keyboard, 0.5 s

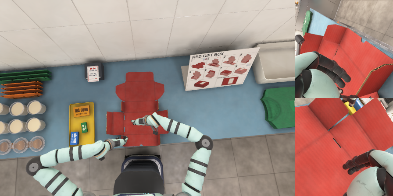R -54 1155 85, 0 100 9, -100 0 -2, 79, tips 13 -7 104, 18 85 105, 3 85 105. L -170 1094 -20, -6 94 35, -100 -5 -4, 24, tips 13 -21 104, 17 -57 105, 3 -58 105. Base. Camera 1990, 0 98 21, 100 0 0

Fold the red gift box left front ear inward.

R> d2 f15 s2 x1 L> d3 f19 s2 l1 x3 thumb 0 -3 1 index 0 2 0 middle 0 2 0
